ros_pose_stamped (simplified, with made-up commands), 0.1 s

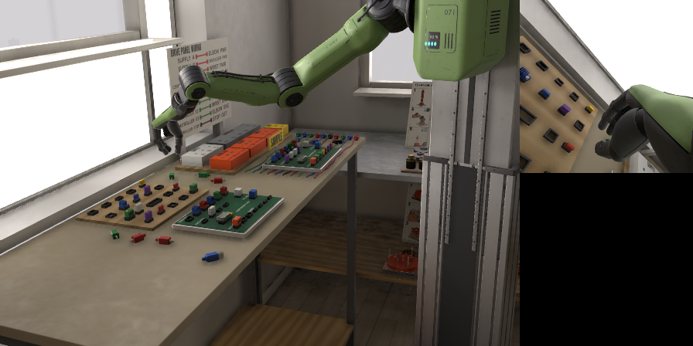R 482 -596 129, -25 -9 -96, 34 -94 1, 18, tips 15 30 125, 24 63 125, 6 63 125, -10 40 66. Base. Camera 1460 661 545, -69 -66 -30, -68 73 -4
pose: {position: {x: 0.4825, y: -0.5963, z: 0.1292}, orientation: {x: 0.976, y: 0.170, z: -0.131, w: 0.026}}
gripper: {position: 0.0177}
thumb: {thumb_x: 0.0149, thumb_y: 0.0304, thumb_z: 0.1248}
index: {index_x: 0.0237, index_y: 0.0628, index_z: 0.1252}
middle: {middle_x: 0.0060, middle_y: 0.0633, middle_z: 0.1254}
ring: {ring_x: -0.0099, ring_y: 0.0401, ring_z: 0.0657}
base: {forward: 0.0000, left: 0.0000, turn_left: 0.000}

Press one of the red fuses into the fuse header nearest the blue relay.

pose: {position: {x: 0.4825, y: -0.5966, z: 0.1240}, orientation: {x: 0.976, y: 0.171, z: -0.131, w: 0.026}}
thumb: {thumb_x: 0.0150, thumb_y: 0.0302, thumb_z: 0.1248}
index: {index_x: 0.0236, index_y: 0.0629, index_z: 0.1252}
middle: {middle_x: 0.0061, middle_y: 0.0633, middle_z: 0.1254}
ring: {ring_x: -0.0099, ring_y: 0.0405, ring_z: 0.0651}
